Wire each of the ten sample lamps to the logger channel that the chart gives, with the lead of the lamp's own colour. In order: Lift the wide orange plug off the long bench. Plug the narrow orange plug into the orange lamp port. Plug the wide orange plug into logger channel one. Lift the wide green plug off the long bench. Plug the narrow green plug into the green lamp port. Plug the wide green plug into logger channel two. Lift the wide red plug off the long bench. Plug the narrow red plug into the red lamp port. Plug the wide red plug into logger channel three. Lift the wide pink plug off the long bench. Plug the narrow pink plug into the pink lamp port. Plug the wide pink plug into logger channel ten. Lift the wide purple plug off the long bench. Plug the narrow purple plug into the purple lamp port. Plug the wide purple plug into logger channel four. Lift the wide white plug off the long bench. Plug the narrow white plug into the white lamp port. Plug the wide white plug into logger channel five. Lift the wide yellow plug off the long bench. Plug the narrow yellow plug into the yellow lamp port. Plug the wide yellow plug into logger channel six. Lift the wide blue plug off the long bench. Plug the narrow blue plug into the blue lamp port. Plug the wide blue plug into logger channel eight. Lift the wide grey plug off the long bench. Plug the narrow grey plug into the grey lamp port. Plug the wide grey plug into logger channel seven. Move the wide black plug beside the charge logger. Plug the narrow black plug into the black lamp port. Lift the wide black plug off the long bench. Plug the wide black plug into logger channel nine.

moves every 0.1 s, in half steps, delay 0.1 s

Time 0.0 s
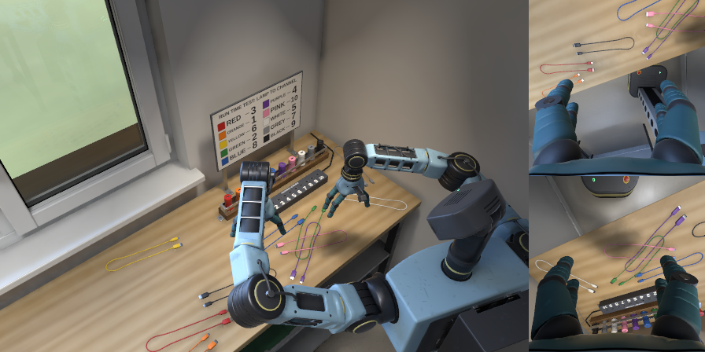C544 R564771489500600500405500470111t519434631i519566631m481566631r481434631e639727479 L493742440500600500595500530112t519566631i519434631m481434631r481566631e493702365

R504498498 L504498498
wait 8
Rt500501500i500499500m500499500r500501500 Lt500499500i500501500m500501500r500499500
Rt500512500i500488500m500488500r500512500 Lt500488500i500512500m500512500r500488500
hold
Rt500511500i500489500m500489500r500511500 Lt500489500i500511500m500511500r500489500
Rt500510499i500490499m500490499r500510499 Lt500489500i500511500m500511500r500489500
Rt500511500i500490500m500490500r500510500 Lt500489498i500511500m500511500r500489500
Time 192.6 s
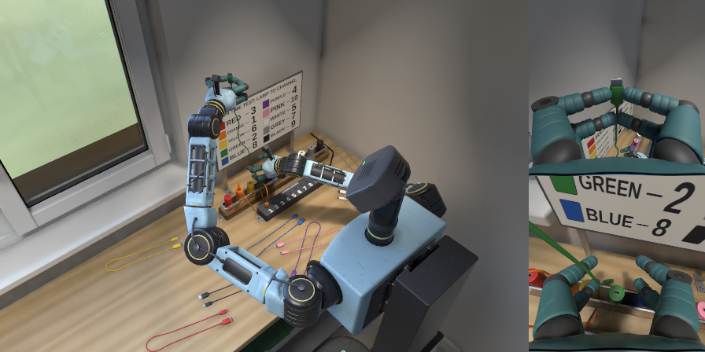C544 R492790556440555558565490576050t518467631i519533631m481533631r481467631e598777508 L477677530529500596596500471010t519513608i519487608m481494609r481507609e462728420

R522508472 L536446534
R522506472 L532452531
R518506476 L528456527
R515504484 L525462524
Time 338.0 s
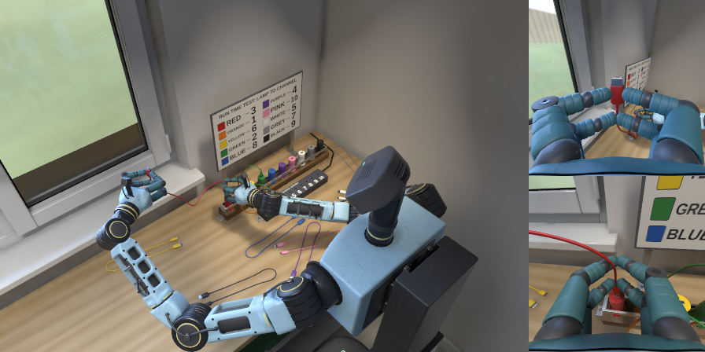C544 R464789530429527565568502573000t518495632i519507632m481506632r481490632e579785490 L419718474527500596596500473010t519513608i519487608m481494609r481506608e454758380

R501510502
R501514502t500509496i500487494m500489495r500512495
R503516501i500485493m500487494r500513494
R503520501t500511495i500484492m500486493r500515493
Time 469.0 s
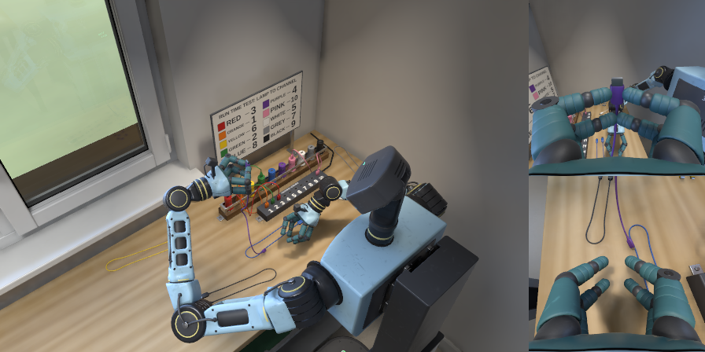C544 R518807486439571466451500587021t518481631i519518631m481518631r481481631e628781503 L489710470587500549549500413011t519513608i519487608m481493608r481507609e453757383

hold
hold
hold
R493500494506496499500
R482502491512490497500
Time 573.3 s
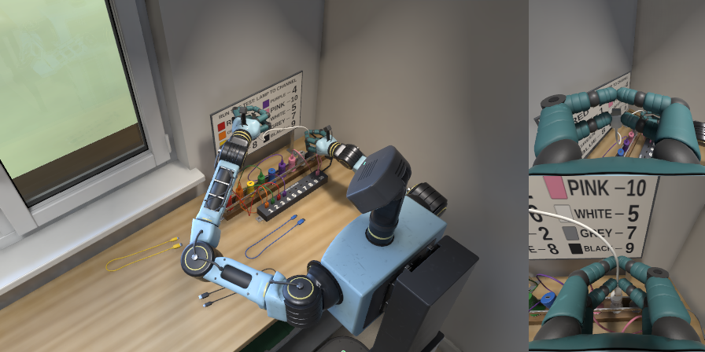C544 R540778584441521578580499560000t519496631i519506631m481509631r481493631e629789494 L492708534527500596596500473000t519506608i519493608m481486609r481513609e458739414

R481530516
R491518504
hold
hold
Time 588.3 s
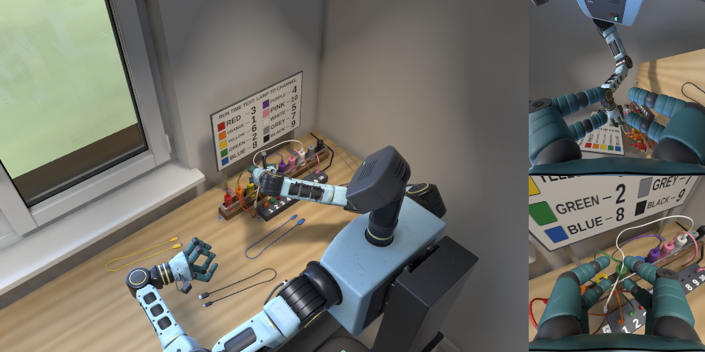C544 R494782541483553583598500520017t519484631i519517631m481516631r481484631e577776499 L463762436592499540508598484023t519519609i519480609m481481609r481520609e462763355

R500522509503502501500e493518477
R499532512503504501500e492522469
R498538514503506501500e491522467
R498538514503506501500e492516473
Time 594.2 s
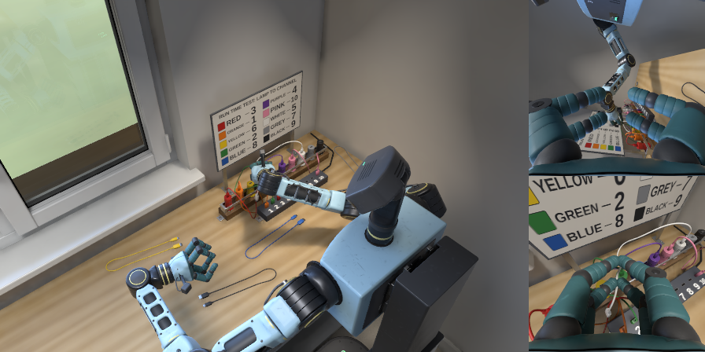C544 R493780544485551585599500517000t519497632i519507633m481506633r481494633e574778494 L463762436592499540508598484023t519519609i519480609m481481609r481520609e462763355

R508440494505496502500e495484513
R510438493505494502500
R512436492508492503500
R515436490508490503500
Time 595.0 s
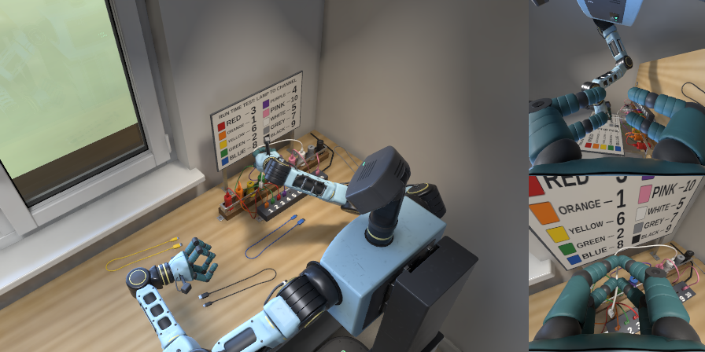C544 R496761542477544587597500525000t519497632i519507633m481506633r481494633e575776498 L463762436592499540508598484023t519519609i519480609m481481609r481520609e462763355

R537446480511470504500
R543452479510464506500
R550462474510456506500
R555470472510450506500
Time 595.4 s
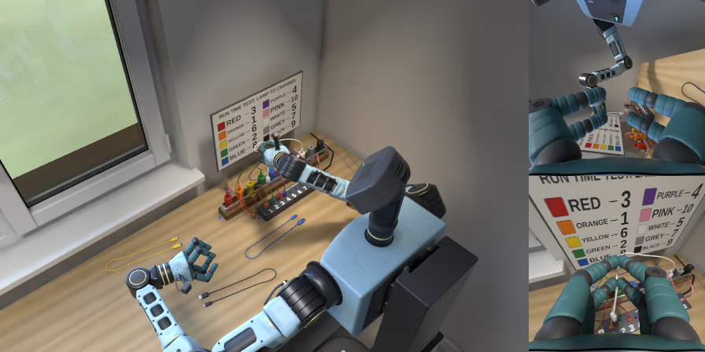C544 R501752538463539584592501540000t519497632i519507633m481506633r481494633e582777502 L463762436592499540508598484023t519519609i519480609m481481609r481520609e462763355

R562478468508444507500e613526519
R566482467508440507500e629522516
R568486466508438507500e643514512
R568488466508438507500
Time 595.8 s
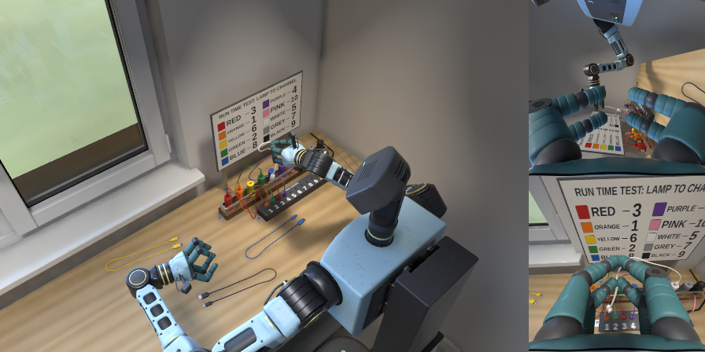C544 R509748533439533572577502564000t519497632i519507633m481506633r481494633e598781505 L463762436592499540508598484023t519519609i519480609m481481609r481520609e462763355

R562490468507440506500
R557490471505446506500
R546492476504454505500
R537492480503464505500
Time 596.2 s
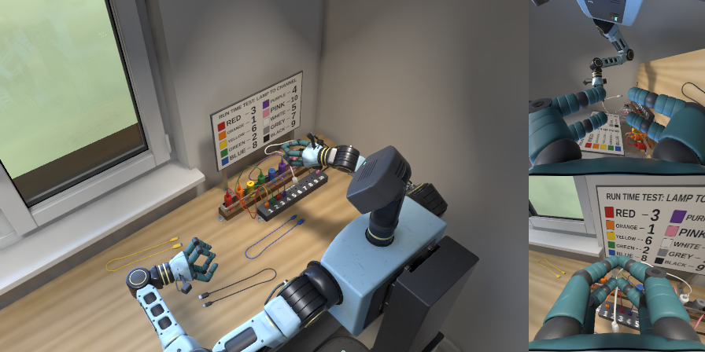C544 R518747528418529550552500585000t519497632i519507633m481506633r481494633e620781505 L463762436592499540508598484023t519519609i519480609m481481609r481520609e462763355

R526494485502474504500
R520496491502482504500
hold
hold
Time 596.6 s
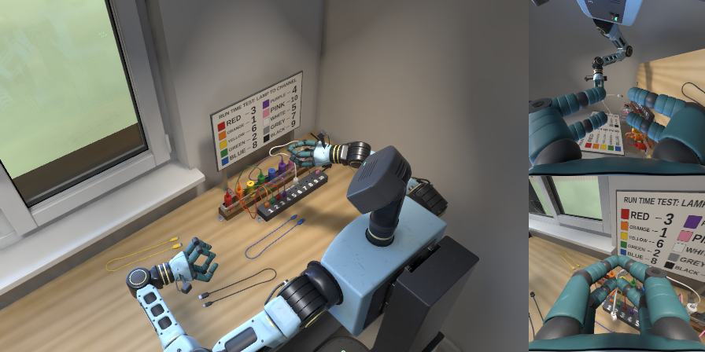C544 R522746525410526536537500593000t519497632i519507633m481506633r481494633e631779504 L463762436592499540508598484023t519519609i519480609m481481609r481520609e462763355

hold
hold
hold
hold
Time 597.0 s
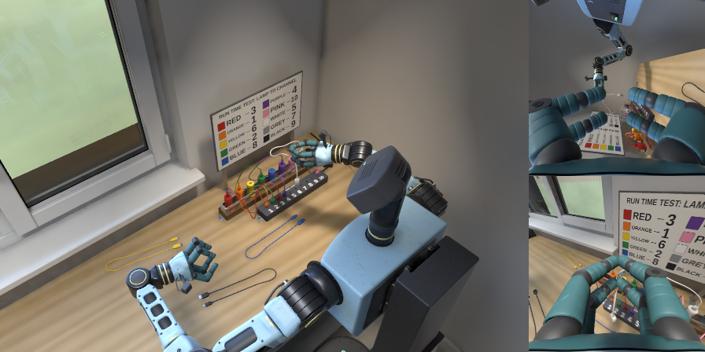C544 R523746525410526534535500594000t519497632i519507633m481506633r481494633e633779503 L463762436592499540508598484023t519519609i519480609m481481609r481520609e462763355

hold
hold
hold
hold
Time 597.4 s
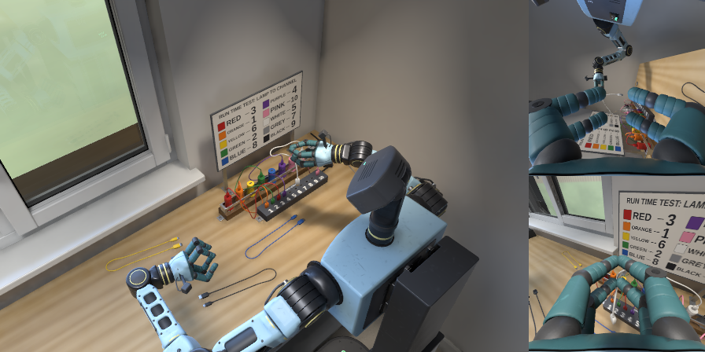C544 R523746525410526534535500594000t519497632i519507633m481506633r481494633e633779503 L463762436592499540508598484023t519519609i519480609m481481609r481520609e462763355

hold
hold
hold
hold
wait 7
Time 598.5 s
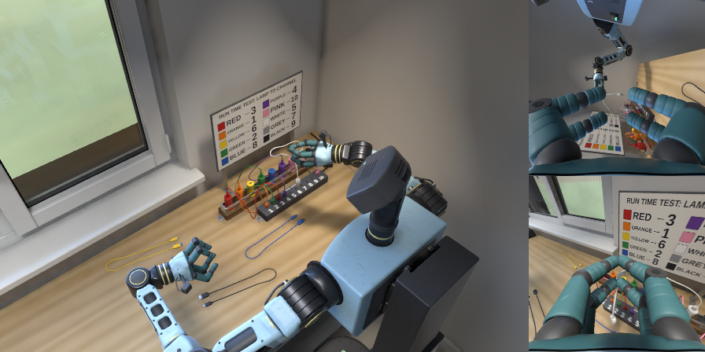C544 R523746525410526534535500594000t519497632i519507633m481506633r481494633e633779503 L463762436592499540508598484023t519519609i519480609m481481609r481520609e462763355

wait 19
L513500505492502506500
L524500513481504511500
L545502525465510523500
L563502534450512535500
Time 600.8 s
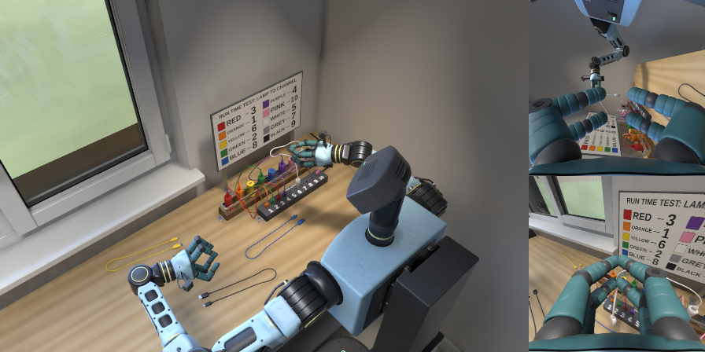C544 R523746525410526534535500594000t519497632i519507633m481506633r481494633e633779503 L465762437592504539504598479023t519519609i519480609m481481609r481520609e462763355

L575504537440514546500
L577506537437514554500
R504498498 L571510533443512562500
L563510530448512567500
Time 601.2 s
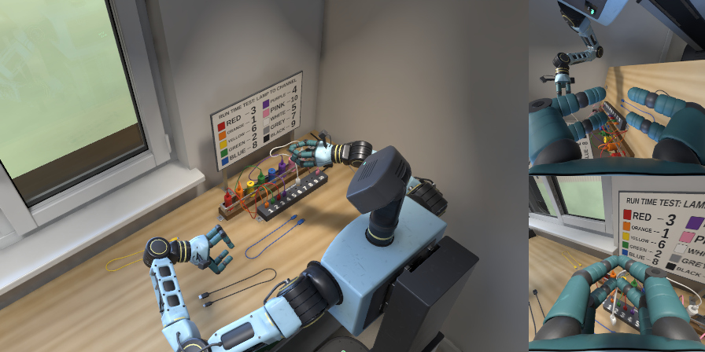C544 R523746525410526534536500593000t519497632i519507633m481506633r481494633e633779503 L476764442590536524479585451023t519519609i519480609m481480609r481520609e458759359

L552512531457510573500
L544512532465510576500e474476585
L533514537476508580500e475464583
L523516544486508582500e478452584
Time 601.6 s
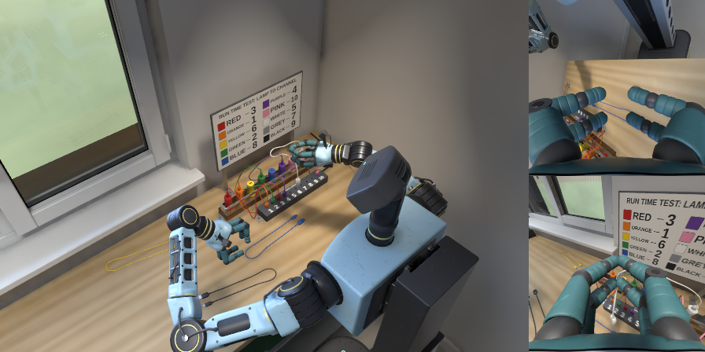C544 R523746525410526534536500593000t519497632i519507633m481506633r481494633e633779503 L484767447569572507447557437023t519519609i519480609m481480609r481520609e454757371

L516518552497506583500e480440576
L512518563508508582500e487442575
L510520573519508582500e494454576
L511520583529510579500
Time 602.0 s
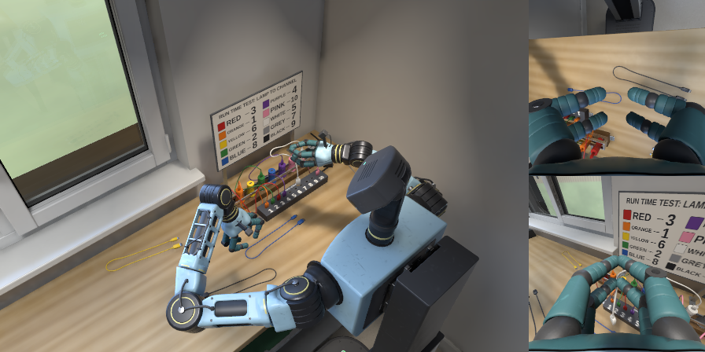C544 R523746525410526534536500593000t519497632i519507633m481506633r481494633e633779503 L485771456532595503426526438023t519519609i519480609m481480609r481520609e451749384

L516520594540510574500
L524520602549510570500
L534520605555512565500
L546520607561514559500
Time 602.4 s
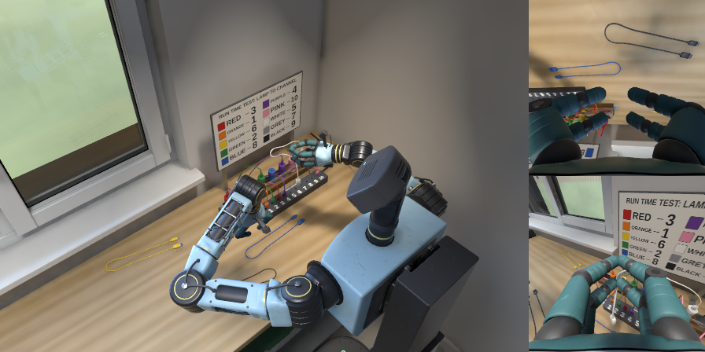C544 R523746525410526534536500593000t519497632i519507633m481506633r481494633e633779503 L487774471493597522416506445023t519519609i519480609m481480609r481520609e452745396

L560518602568518554500
L573516598571520548500
L588516587574522540500
L600514576576524535500
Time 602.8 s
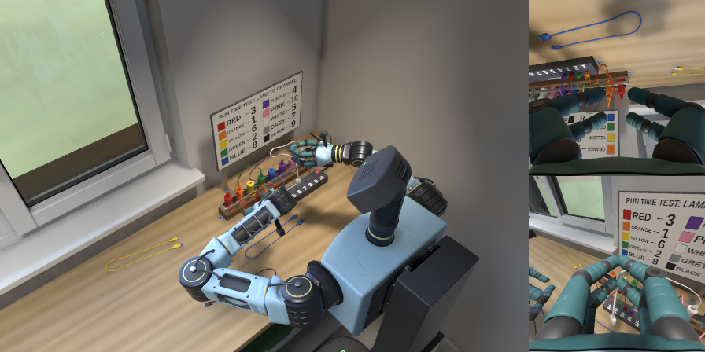C544 R523746525410526534536500593000t519497632i519507633m481506633r481494633e633779503 L495777488469578554412498453023t519519609i519480609m481480609r481520609e456748407

L612514560577528528500
L622512546577530523500
L628510528577534519500
L628510517573534514500
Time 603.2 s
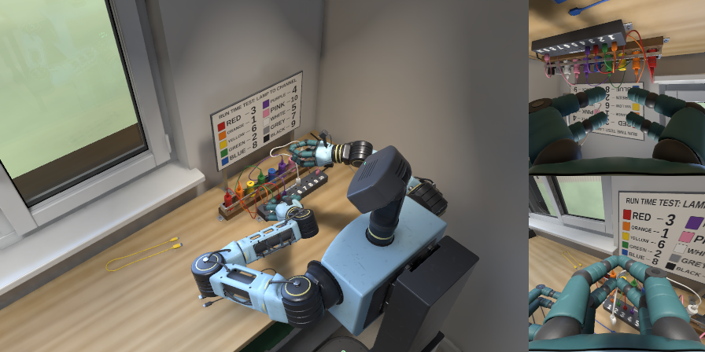C544 R523746525410526534536500593000t519497632i519507633m481506633r481494633e633779503 L512778499469545584406501465023t519519609i519480609m481480609r481520609e461755414

L609510515562530508500
L581510521545524505500
L543508539528516502500
L514508553
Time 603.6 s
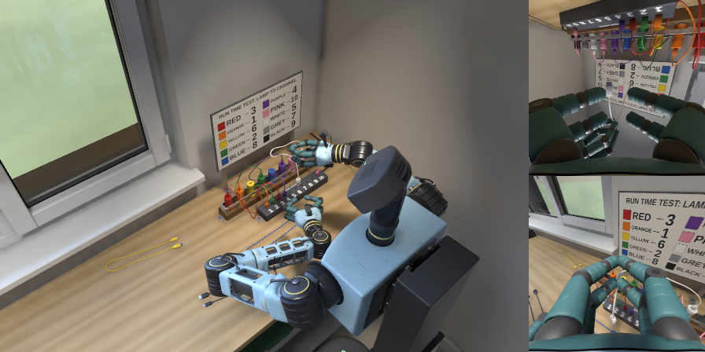C544 R523746525410526534535500593000t519497632i519507633m481506633r481494633e633779503 L528778503481514597402505480023t519519609i519480609m481480609r481520609e468763419

L496508562
L489510561
L489508552
L491506537
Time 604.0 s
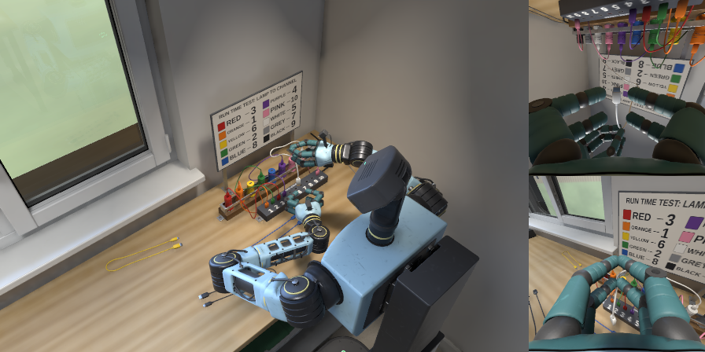C544 R523746525410526534535500593000t519497632i519507633m481506633r481494633e633779503 L529779512484510598402505483023t519519609i519480609m481480609r481520609e471764422

L492504521
L495502509500500500500
hold
L499500498
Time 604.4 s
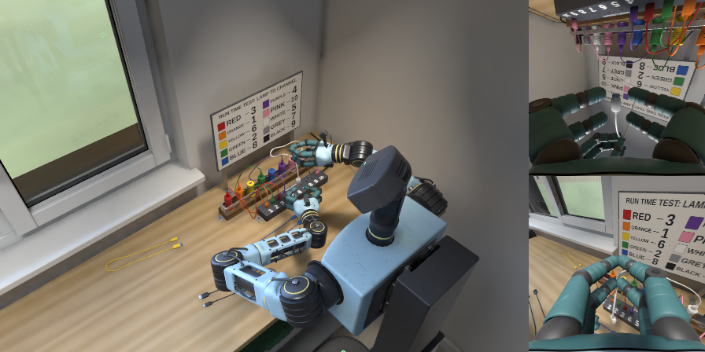C544 R523746525410526534535500594000t519497632i519507633m481506633r481494633e633779503 L528780516484510598402505483023t519519609i519480609m481480609r481520609e472764423

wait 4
L497498495
hold
hold
hold
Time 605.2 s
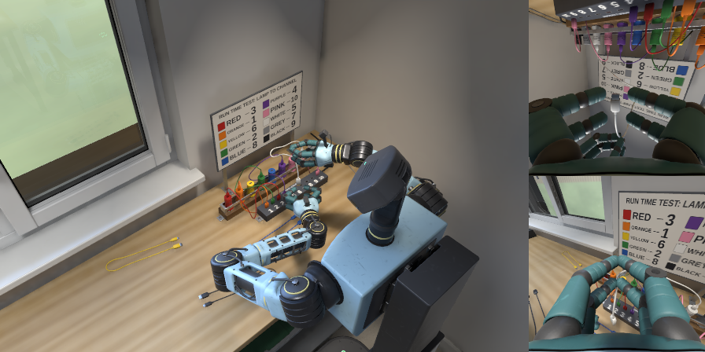C544 R523746525410526534535500594000t519497632i519507633m481506633r481494633e633779503 L528780516484510598402505483023t519519609i519480609m481480609r481520609e472764423

hold
hold
L499500498
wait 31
L501500502
L500500509
L500504518500498500500e509494514
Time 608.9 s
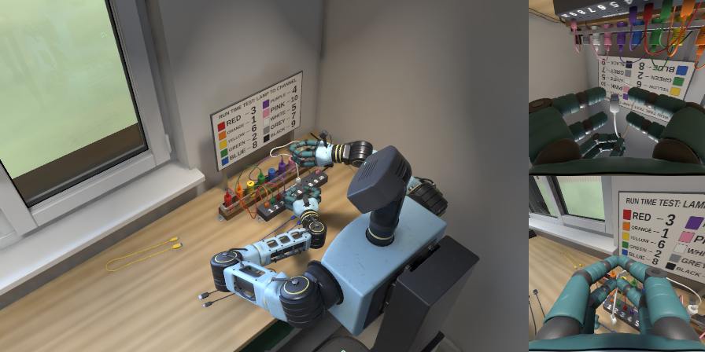C544 R523746525410526534535500594000t519497632i519507633m481506633r481494633e633779503 L528780516484510598402505483023t519519609i519480609m481480609r481520609e472764423

L499506527
L498506529
L497504530
L497502521
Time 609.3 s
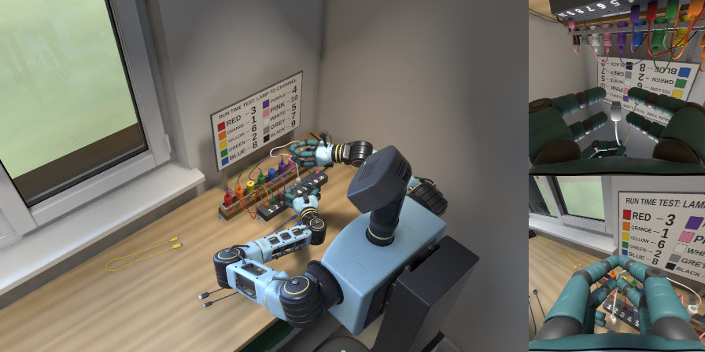C544 R523746525410526534535500593000t519497632i519507633m481506633r481494633e633779503 L528781521483510598402505482023t519519609i519480609m481480609r481520609e474763425

L496500515
hold
hold
hold
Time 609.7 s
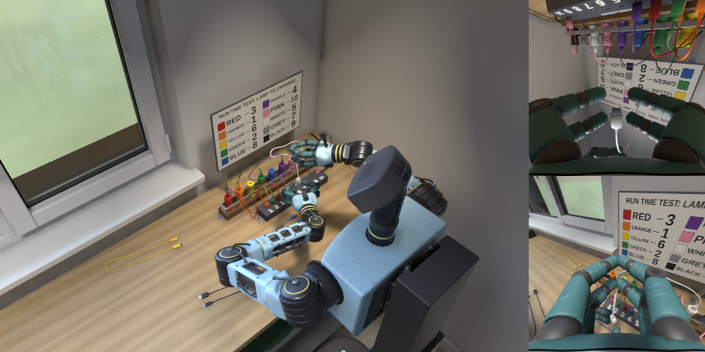C544 R523746525410526534535500594000t519497632i519507633m481506633r481494633e633779503 L527781524483510598402505482023t519519609i519480609m481480609r481520609e475763426

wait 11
Lt500495500i500505500m500505500r500495500
hold
Lt500495500i500505500m500505500r500495500
Lt500495500i500505500m500505500r500495500
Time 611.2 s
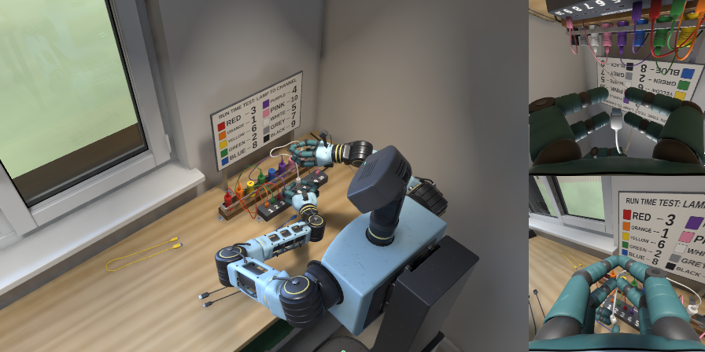C544 R523746525410526534535500594000t519497632i519507633m481506633r481494633e633779503 L527781524483510598402505482016t519515609i519484609m481484609r481516609e475763426

Lt500495500i500505500m500505500r500495500
Lt500495500i500505500m500500499r500500499
Lt500495500i500505500m500499499r500500499
Lt500495500i500505500
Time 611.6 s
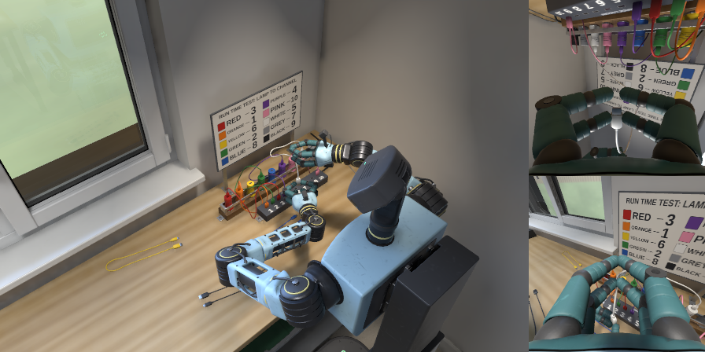C544 R523746525410526534535500594000t519497632i519507633m481506633r481494633e633779503 L527781524483510598402505482005t519510609i519489609m481486610r481515610e475763426

Lt500495500i500505500
Lt500500499i500501499m500501499r500499499
Lt500499498i500502498m500504498r500496498
Lt500500498m500503498r500497498
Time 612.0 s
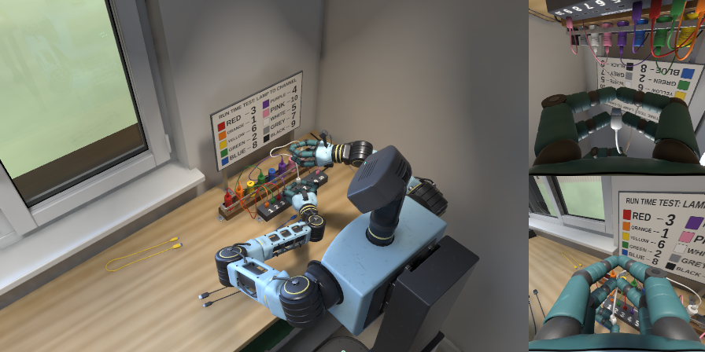C544 R523746525410526534535500594000t519497632i519507633m481506633r481494633e633779503 L527781524483510598402505482000t519507609i519492610m481485609r481515609e475763426

Lt500499499i500502498m500504498r500496498
Lr500497498
Li500501499m500502499r500498499
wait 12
Rt500508495i500486492m500486492r500514492
Rt500496498i500499496m500499496r500501496
Rt500483499i500512498m500513498r500487498
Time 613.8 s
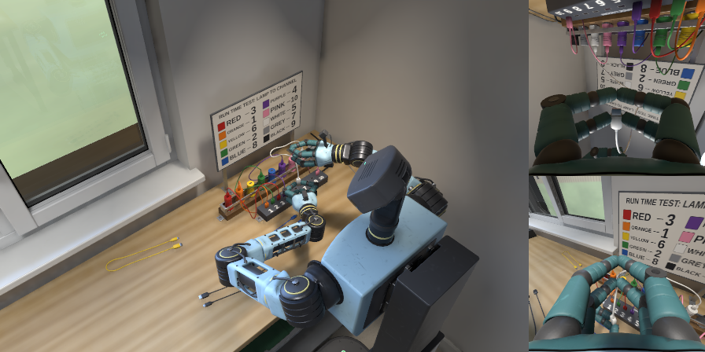C544 R523746525410526534535500594000t519497632i519507633m481506633r481494633e633779503 L527781524483510598402505482000t519506608i519493608m481486609r481514609e475763426

Rt500482500i500516499m500517499r500483499
Rt500484500m500518499r500483499
Rt500492500m500511500r500490500
Rm500504500r500496500
